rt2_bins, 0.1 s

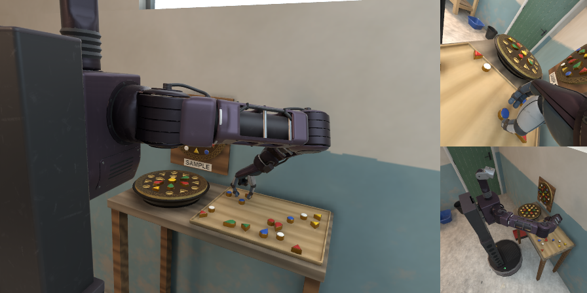R 484 -227 39, 0 0 -100, 7 100 0, 28, tips 13 19 104, 20 59 105, 6 60 105, -8 34 56, -18 33 50. Base. Camera -351 -411 422, 92 31 -25, 33 -94 7

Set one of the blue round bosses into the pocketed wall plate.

0 128 128 126 128 128 128 166 128 128 128 128 128 128 128 128 128 128 128 128 128 128 128 128 128 128
